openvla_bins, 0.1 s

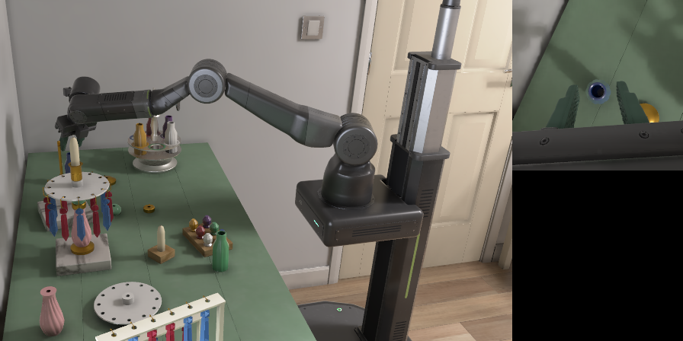R -573 -81 1804, -40 61 68, 71 -27 65, 44. Base. Camera 867, 6 -90 -43

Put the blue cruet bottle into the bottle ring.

127 134 132 128 128 128 103 128 128 128
